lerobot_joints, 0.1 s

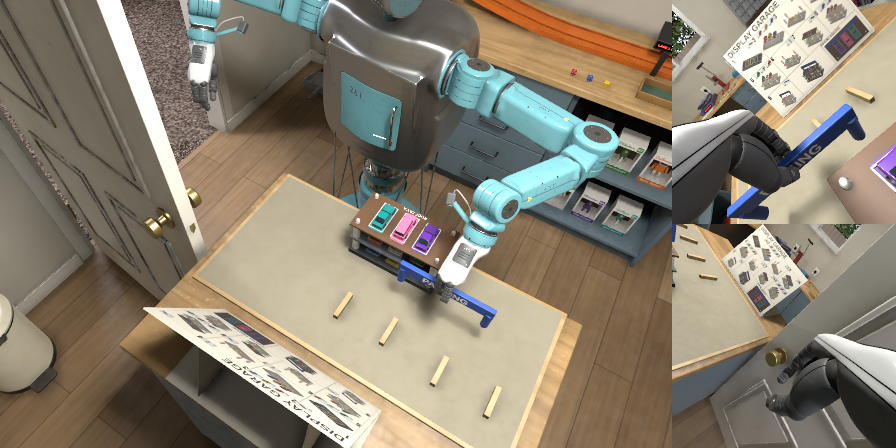R joints 126 67 -93 119 92 -71 29, 473 -250 1111, 0 0 -100, 90 43 0, 10, tips 15 29 124, 15 65 125, 7 43 74. L joints 108 87 -94 110 73 -61 32, 493 451 996, 0 0 -100, -100 -9 0, 7, tips 15 -34 124, 20 -56 125, 4 -57 125. Torso joints 269. Base. Camera 1044 565 1910, -48 -35 -81, -62 79 2
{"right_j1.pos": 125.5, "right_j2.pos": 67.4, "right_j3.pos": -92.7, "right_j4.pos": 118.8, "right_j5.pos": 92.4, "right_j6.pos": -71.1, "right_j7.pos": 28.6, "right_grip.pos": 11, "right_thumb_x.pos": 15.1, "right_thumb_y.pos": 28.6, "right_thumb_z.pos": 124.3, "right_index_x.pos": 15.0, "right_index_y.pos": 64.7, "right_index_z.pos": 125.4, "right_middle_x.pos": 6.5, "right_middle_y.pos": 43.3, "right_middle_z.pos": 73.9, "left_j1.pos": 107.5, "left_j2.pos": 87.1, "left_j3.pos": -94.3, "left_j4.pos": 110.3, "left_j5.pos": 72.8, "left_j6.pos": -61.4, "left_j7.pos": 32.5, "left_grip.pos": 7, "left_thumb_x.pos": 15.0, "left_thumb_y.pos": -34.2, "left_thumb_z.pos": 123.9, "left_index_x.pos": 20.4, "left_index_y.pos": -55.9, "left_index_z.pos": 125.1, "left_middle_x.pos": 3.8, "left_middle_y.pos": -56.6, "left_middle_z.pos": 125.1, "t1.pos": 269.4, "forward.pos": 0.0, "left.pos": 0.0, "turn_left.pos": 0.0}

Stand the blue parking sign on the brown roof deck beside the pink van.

{"right_j1.pos": 125.5, "right_j2.pos": 67.4, "right_j3.pos": -92.7, "right_j4.pos": 118.8, "right_j5.pos": 92.4, "right_j6.pos": -71.1, "right_j7.pos": 28.6, "right_grip.pos": 11, "right_thumb_x.pos": 15.0, "right_thumb_y.pos": 28.7, "right_thumb_z.pos": 124.0, "right_index_x.pos": 15.6, "right_index_y.pos": 64.3, "right_index_z.pos": 125.4, "right_middle_x.pos": 6.4, "right_middle_y.pos": 43.5, "right_middle_z.pos": 73.5, "left_j1.pos": 111.1, "left_j2.pos": 84.4, "left_j3.pos": -89.3, "left_j4.pos": 117.9, "left_j5.pos": 73.7, "left_j6.pos": -71.4, "left_j7.pos": 40.0, "left_grip.pos": 0, "left_thumb_x.pos": 16.2, "left_thumb_y.pos": -49.0, "left_thumb_z.pos": 119.4, "left_index_x.pos": 19.8, "left_index_y.pos": -46.3, "left_index_z.pos": 121.5, "left_middle_x.pos": 4.0, "left_middle_y.pos": -51.8, "left_middle_z.pos": 123.2, "t1.pos": 269.5, "forward.pos": 0.0, "left.pos": 0.0, "turn_left.pos": 0.0}
